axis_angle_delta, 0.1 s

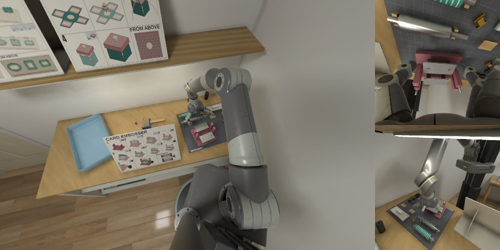R 530 291 101, -20 -27 -94, 75 -66 3, 98, tips 0 -63 176, 30 124 157, 0 59 178, -30 125 157. Base. Head 20 61. Camera 2 180 976, 46 17 -87, 35 -94 0

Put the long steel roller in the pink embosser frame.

position: 0.6 1.5 -0.6; rotation: 0.25 -0.24 0.94 3.2; gripper: 8.3; thumb: 0.0 0.6 0.0; index: 0.0 0.0 0.0; middle: 0.0 -1.2 0.0; ring: 0.0 -0.1 0.1
base: 0.0 0.0 0.0
